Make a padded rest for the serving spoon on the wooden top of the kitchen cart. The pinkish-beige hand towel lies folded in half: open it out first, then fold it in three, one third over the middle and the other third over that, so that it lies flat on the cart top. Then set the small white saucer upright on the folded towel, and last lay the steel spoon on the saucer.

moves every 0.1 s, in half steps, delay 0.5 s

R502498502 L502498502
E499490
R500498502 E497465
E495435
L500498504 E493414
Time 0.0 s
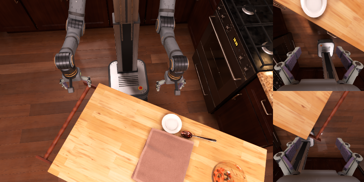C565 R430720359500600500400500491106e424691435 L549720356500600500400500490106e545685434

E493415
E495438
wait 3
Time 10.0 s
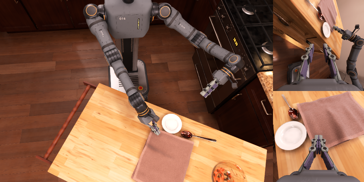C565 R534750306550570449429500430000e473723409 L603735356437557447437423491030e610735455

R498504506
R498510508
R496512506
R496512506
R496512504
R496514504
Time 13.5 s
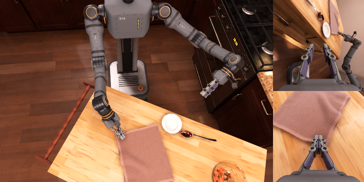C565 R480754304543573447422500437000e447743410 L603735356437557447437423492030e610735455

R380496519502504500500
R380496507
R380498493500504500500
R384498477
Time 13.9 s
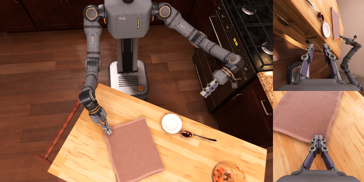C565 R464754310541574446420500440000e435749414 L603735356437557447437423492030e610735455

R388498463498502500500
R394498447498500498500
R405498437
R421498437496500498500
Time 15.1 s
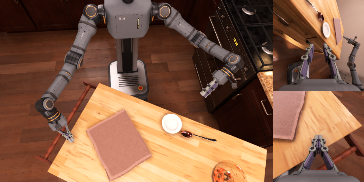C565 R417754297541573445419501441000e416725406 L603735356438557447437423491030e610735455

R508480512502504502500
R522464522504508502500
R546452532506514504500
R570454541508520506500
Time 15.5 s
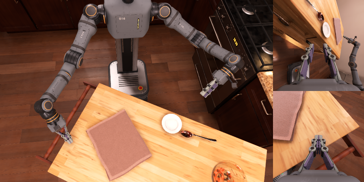C565 R417754296540573444419500442000e416724406 L603735356437557447437423491030e610735455

R594466539510522506500
R608484537510524506500
R610504533510522504500
R602518531510522504500
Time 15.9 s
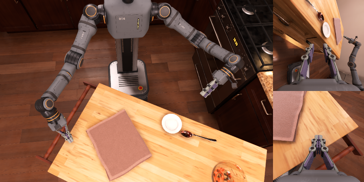C565 R420750298537574444417500445000e416729407 L603735356437557447437423491030e610735455

R582526527508518502500
R560528522506514502500
R534532514
R516534508502504500500
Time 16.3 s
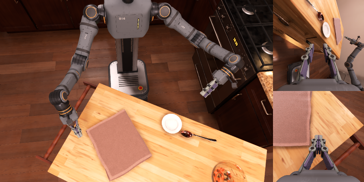C565 R435747304527578444410499456000e425738409 L603735356437557447437423491030e610735455

R504526504
hold
hold
hold
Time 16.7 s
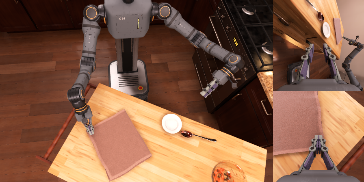C565 R447752308521581445407499464000e433744411 L603735356437557447437423491030e610735455

hold
R496500500
R482502486500498498500
R464502470500496498500
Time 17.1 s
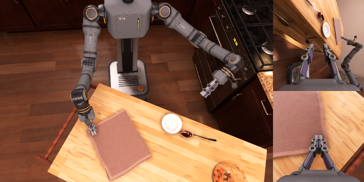C565 R448754308521581445407500464000e434746412 L603735356437557447437423492030e610735455

R442504454
R428502447500496500500
R420504449498496500500
R414504455498496500500
R408504463
R408504469498498500500
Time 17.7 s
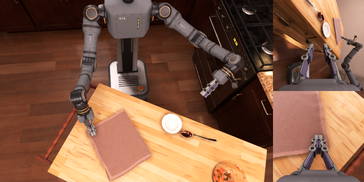C565 R445755305522581445407500463000e432742410 L604735356437557447437423492030e610735455

R412504477498500500500
R424504485496502500500
R448504494
hold
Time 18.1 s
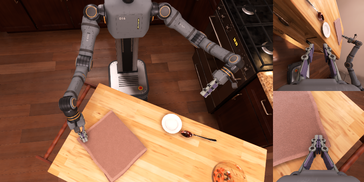C565 R432755296524580445408501460000e426731405 L604735356437557447437423492030e610735455

hold
hold
hold
R496498504496496498510
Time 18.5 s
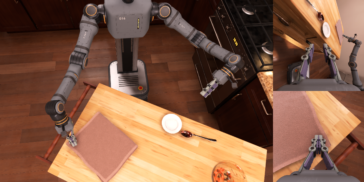C565 R421755293525579444408501460000e422722403 L603735356437557447437423492030e610735455

R494490506490490496500
R492480506484484492500
R490470508478478488512
R488464510474476486500
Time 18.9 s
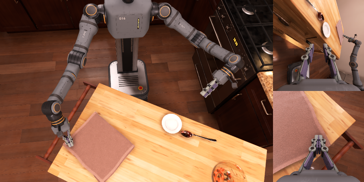C565 R419755292524579444408500461000e421722403 L603735356437557447437423492030e610735455

R484466512474476486503
R482472510478480488500
R484480508484484490500
R490486506 L498498502
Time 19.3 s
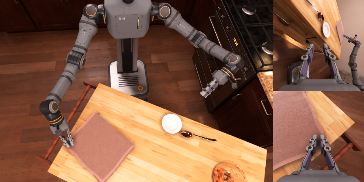C565 R418753293531574440411500454015e418724405 L603735356437557447437423491030e610735455

R494492504494496496500
hold
R500498504
hold
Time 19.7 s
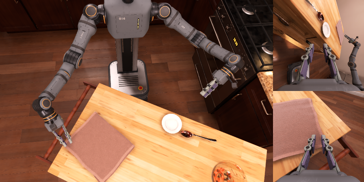C565 R415748294543564436417500444018e413726407 L603735356437557447437423491030e610735455

hold
hold
hold
hold
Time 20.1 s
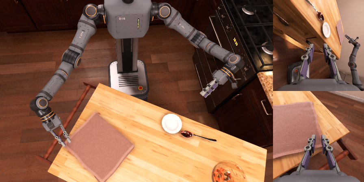C565 R414747294545562435418500443018e412725408 L603735356437557447437423491030e610735455

R504498504
hold
hold
R502498504
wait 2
R506514496
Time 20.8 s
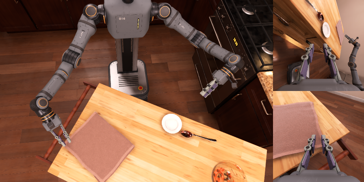C565 R415747294545562435418500443018e413726408 L603735356437557447437423491030e610735455

R512528488500498500500
R512542488
R508542492500500500482
R504532498
hold
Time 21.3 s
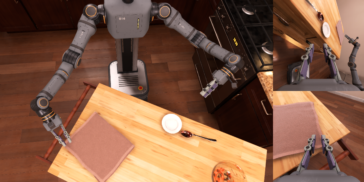C565 R415749293545562436418500443018e413726408 L603735356437557447437423491030e610735455

hold
R500506504500500500500
hold
hold
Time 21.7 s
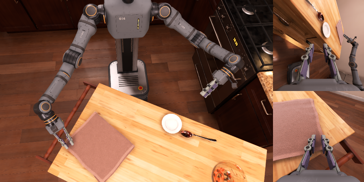C565 R417754291546561436418500442018e415723406 L603735356437557447437423491030e610735455

hold
hold
hold
R500492504
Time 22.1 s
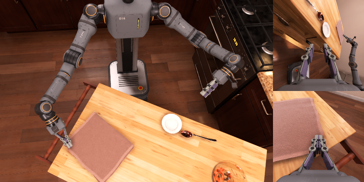C565 R417755291546561435418500442000e415723406 L603735356437557447437423492030e610735455

R498480506500498500514
R496474508498496498500
R494472512494494496521
R494478514
R496484514494496496500
R496490510
hold
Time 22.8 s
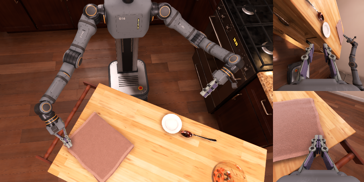C565 R417753291547561436419500442000e415723406 L603735356437557447437423491030e610735455

hold
hold
R502508504
R502520502
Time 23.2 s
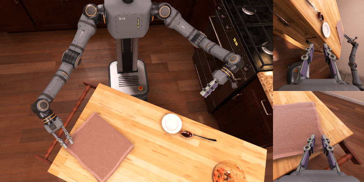C565 R416750293549558435420500440021e413725407 L603735356437557447437423492030e610735455

R502528502500498500500
R500528500
R500520502
hold
hold
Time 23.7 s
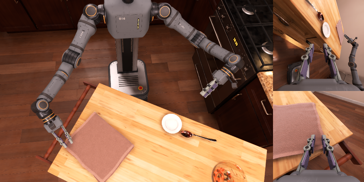C565 R416751293550558435420500439021e413725407 L603735356437557447437423491030e610735455

R500506504500500500490
R500506504500500500490
R500506504500500500490
R500504504502500500492
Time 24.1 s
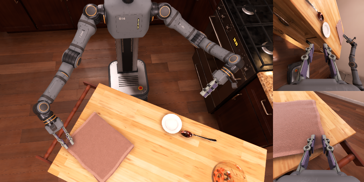C565 R416755292550557435421500439021e413723407 L603735356437557447437423492030e610735455

R500504504502500502494
R500504504502500502495
hold
hold
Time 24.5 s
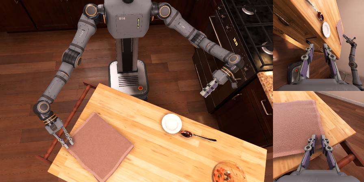C565 R416755292550557435421500439012e413724407 L603735356437557447437423492030e610735455

hold
hold
hold
hold
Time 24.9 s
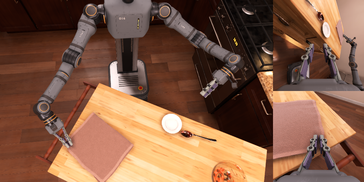C565 R416755292550557435421499438006e414723406 L603735356437557447437423492030e610735455

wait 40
R500488508
R502472510502502500500
R504460510
R506456510
R504466510
hold
hold
R500496504500500498500
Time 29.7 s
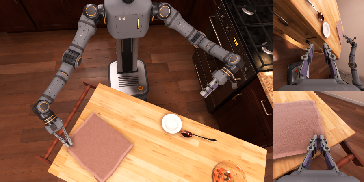C565 R416752293550558435421500439006e413725407 L603735356437557447437423491030e610735455

hold
hold
R498508502
R494520500
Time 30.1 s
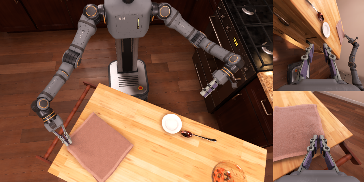C565 R417748293550558435421500439006e413726408 L603735356437557447437423491030e610735455

R494528498
R494528498500500500520
R496518500
R496506502
hold
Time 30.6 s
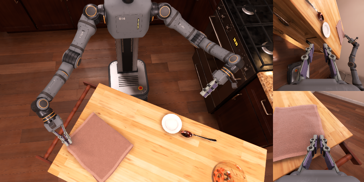C565 R417749293550558435421501439006e413725407 L603735356437557447437423492030e610735455

R498494506
R498480506
R500466506
R500468506
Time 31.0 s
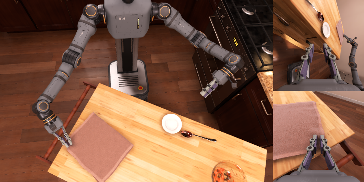C565 R416753292550558435421501439015e413723407 L603735356437557447437423491030e610735455

hold
R500490504
hold
hold
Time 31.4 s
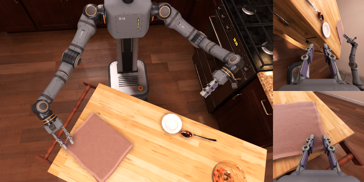C565 R416752292550558435421501439026e413723407 L603735356437557447437423491030e610735455

hold
R500508500500504502490
R500520494502508502500
R500534494
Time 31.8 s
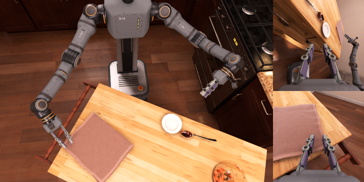C565 R416748293550558435421501439026e413723407 L603735356437557447437423491030e610735455

R500538496
R498530500500502502500
R498516504
hold
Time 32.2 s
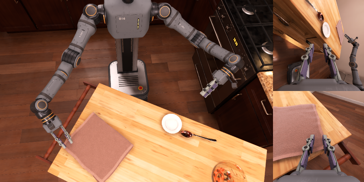C565 R416750292549558435420500440025e413723406 L603735356437557447437423491030e610735455

R500504506500500500492
R500504504500500500492
R498504504500500500492
R498504504502500500494
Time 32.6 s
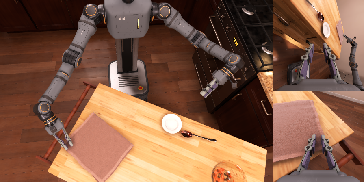C565 R416754291547559434419500442016e414722406 L603735356437557447437423491030e610735455

hold
hold
R500504506
hold
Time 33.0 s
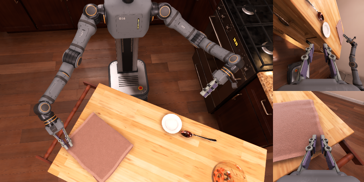C565 R416755291547558434419500442006e414723406 L603735356437557447437423492030e610735455

hold
hold
hold
hold
